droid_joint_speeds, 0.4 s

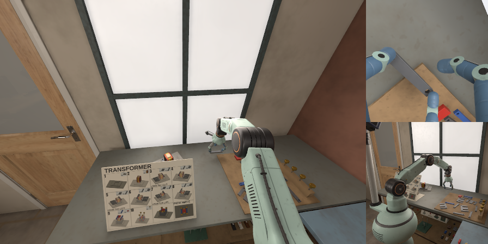R joints 11 57 59 2 50 56, 694 -136 78, 19 -3 -98, 36 -93 10, 69, tips 0 -55 147, 21 12 143, -37 33 146. Torso joints 321. Base. Camera 57 198 734, 84 -11 -53, -13 -99 0

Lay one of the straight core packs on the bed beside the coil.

[-0.43, -0.07, 0.10, -0.37, 0.08, 1.59, 0.62, 0.000, 0.000, 0.000, 0.000, 0.000, 0.000, 0.000, 0.000, 0.000, 0.000, 0.000, 0.000, 0.000]
